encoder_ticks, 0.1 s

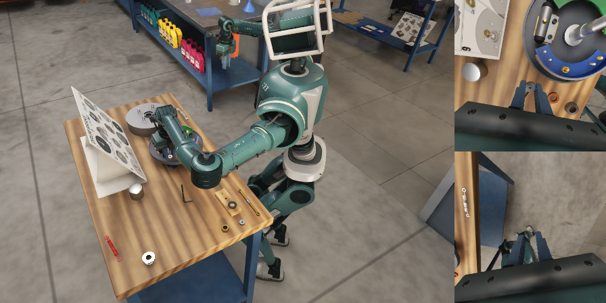R joints 98 75 -79 112 -80 106 -122, 385 -358 204, -1 1 -100, -33 -95 -1, 22. L joints 95 63 -93 112 92 -83 5, 440 266 119, 9 -8 -99, -69 -72 0, 18. Torso joints 384. Base. Camera -8 1081 947, 19 -72 -67, -96 -26 1
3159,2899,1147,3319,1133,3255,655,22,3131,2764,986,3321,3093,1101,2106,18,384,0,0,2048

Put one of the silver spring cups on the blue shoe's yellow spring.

3159,2899,1147,3319,1133,3255,655,22,3149,2694,973,3355,3102,1111,2200,0,384,0,0,2048
